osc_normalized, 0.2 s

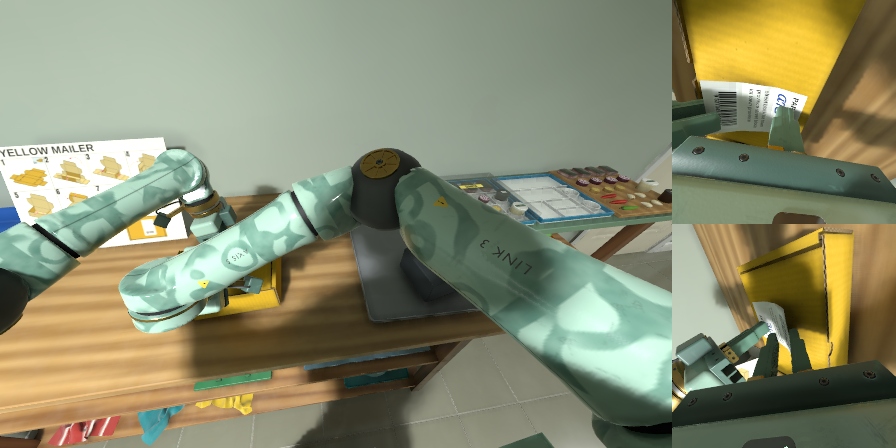R 504 148 117, 68 -1 -73, -73 2 -68, 16. L 589 154 93, -10 -14 -98, 99 -2 -10, 0. Base. Head -13 42. Camera 173 -18 517, 72 -16 -68, -22 -98 0

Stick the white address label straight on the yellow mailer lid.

[0.000, 0.000, 0.000, 0.000, 0.000, 0.000, 0.61, 0.000, 0.000, 0.000, 0.000, 0.000, 0.000, 0.99, 0.000, 0.000, 0.000, 0.000, 0.000]
